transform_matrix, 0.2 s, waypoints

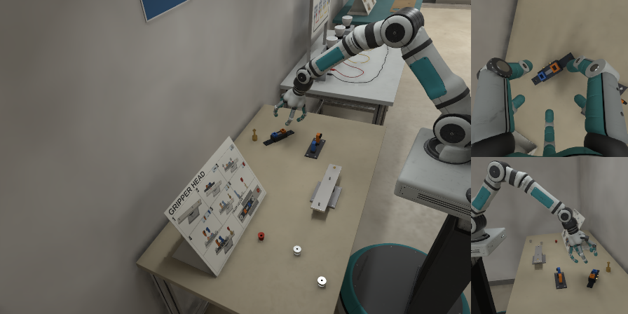R 717 -102 156, 38 -7 -92, -83 41 -37, 98, tips 0 -57 147, 54 -17 146, 34 46 147, -34 46 147, -54 -17 146. Base. Camera 113 1067 1004, 49 -59 -64, -82 -57 -9
matrix: -0.400 -0.834 0.379 0.717 -0.911 0.407 -0.065 -0.102 -0.100 -0.371 -0.923 0.156; gripper: 0.098; thumb: 0.000 -0.057 0.147; index: 0.054 -0.017 0.146; middle: 0.034 0.046 0.147; ring: -0.034 0.046 0.147; little: -0.054 -0.017 0.146
base: 0.000 0.000 0.000

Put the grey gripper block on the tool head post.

matrix: -0.419 -0.904 0.084 0.748 -0.907 0.420 -0.014 -0.097 -0.023 -0.082 -0.996 0.104; thumb: 0.000 -0.057 0.146; index: 0.054 -0.018 0.147; little: -0.054 -0.018 0.147
base: -0.001 0.000 0.000
